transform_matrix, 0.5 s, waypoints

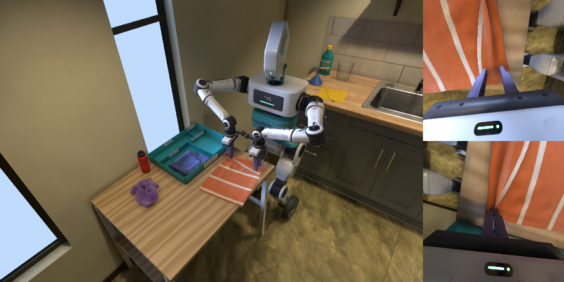R 384 -104 27, 0 0 -100, 99 17 0, 4. L 365 85 23, 0 -1 -100, -99 -14 0, 38. Base. Camera 1356 675 1132, -56 -55 -62, -65 75 -7
right matrix: -0.170 0.985 0.005 0.384 0.985 0.170 0.000 -0.104 -0.001 0.004 -1.000 0.027; gripper: 0.004
left matrix: 0.137 -0.991 -0.002 0.365 -0.991 -0.137 -0.007 0.085 0.007 0.003 -1.000 0.023; gripper: 0.038
base: 0.000 0.000 0.000

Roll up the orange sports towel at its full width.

right matrix: -0.171 0.985 0.000 0.383 0.985 0.171 -0.001 -0.105 -0.001 0.000 -1.000 0.025; gripper: 0.000
left matrix: 0.136 -0.991 -0.002 0.365 -0.991 -0.136 -0.007 0.085 0.007 0.003 -1.000 0.019; gripper: 0.033
